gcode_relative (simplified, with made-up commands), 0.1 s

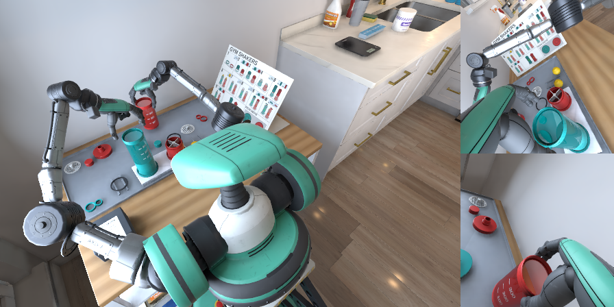R 795 -14 156, 13 13 -98, 69 70 18, 66, tips 15 6 125, 24 87 125, 6 88 125, -10 42 56, -22 42 51. L 567 117 245, 0 0 -100, -15 99 0, 86, tips 16 4 124, 23 -97 125, 6 -97 125, -10 -40 66, -21 -39 59. Base. Camera -116 193 786, 53 -39 -75, -61 -79 -2

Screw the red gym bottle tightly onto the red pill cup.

T1 G91 G1 X-1.6 Y0.2 Z2.7 A0.0 B0.0 C0.0 S51.5
T2 G91 G1 X-0.2 Y2.5 Z0.4 A0.0 B0.0 C0.2 S86.0
